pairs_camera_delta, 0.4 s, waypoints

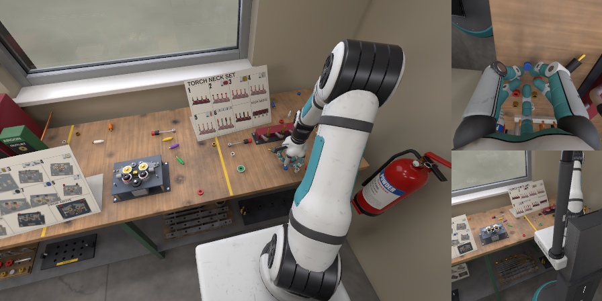R 283 46 951, 0 61 79, 57 -65 50, 26, tips 0 -21 146, 20 -7 145, 13 17 145, -12 17 146, -20 -6 146. Base. Camera 1702, 0 -60 -80

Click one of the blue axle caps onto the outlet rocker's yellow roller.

position x=+0 y=+9 z=+13 rotation rx=+0.0 ry=+0.1 rz=+0.1 grip=+2 thumb thumb_x=+0 thumb_y=-1 thumb_z=+1 index index_x=+1 index_y=-1 index_z=+1 middle middle_x=+2 middle_y=+2 middle_z=+2 ring ring_x=-1 ring_y=+1 ring_z=+1 little little_x=-1 little_y=-1 little_z=+1
